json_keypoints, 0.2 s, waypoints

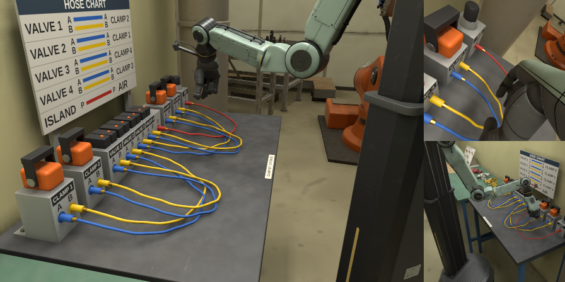R 550 277 121, -13 20 -97, 80 -56 -22, 27, tips 22 24 129, 22 88 130, 8 53 90, -14 48 80. Base. Camera -587 653 462, 86 -32 -39, -35 -94 0
{"arm": {"points": [565.2, 252.5, 237.5, 530.9, 289.8, 126.2, 568.2, 263.4, 115.8], "thumb": [22.1, 24.4, 128.9], "index": [22.1, 88.1, 130.4], "middle": [7.7, 52.5, 89.6], "ring": [-13.8, 48.0, 79.6]}, "base": [0.0, 0.0, 0.000]}

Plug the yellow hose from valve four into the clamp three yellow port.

{"arm": {"points": [563.0, 248.4, 241.7, 528.6, 283.5, 129.8, 566.5, 258.0, 119.9], "thumb": [22.3, 24.4, 129.7], "index": [22.2, 87.9, 130.3], "middle": [8.2, 52.8, 89.1], "ring": [-13.9, 48.0, 79.6]}, "base": [-0.1, 0.0, 0.000]}
